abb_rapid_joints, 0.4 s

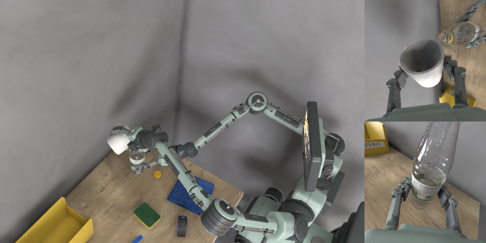R joints 103 -2 -119 74 23 -32 -77, 746 229 68, 78 53 -34, 56 -83 0, 60. L joints -42 140 45 80 105 -42 126, 772 276 239, 75 -10 -66, -66 -7 -74, 77. Torso joints 248. Camera 139 961 1402, 32 -58 -75, -84 -55 7
T_ROB_R: MoveAbsJ [103.4,-1.9,-118.9,74.3,22.9,-31.7,-77.4], vmax, fine, tool0;
T_ROB_R: g_MoveTo 60.3;
T_ROB_L: MoveAbsJ [-42.4,139.6,45.5,80.3,105.5,-42.0,125.8], vmax, fine, tool0;
T_ROB_L: g_MoveTo 76.6;
Set_torso [248.4];

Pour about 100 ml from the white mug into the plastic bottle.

T_ROB_R: MoveAbsJ [103.4,-1.9,-118.9,74.4,22.8,-31.7,-77.4], vmax, fine, tool0;
T_ROB_R: g_MoveTo 56.8;
T_ROB_L: MoveAbsJ [-41.8,139.7,45.0,80.9,104.3,-41.8,125.8], vmax, fine, tool0;
T_ROB_L: g_MoveTo 68.0;
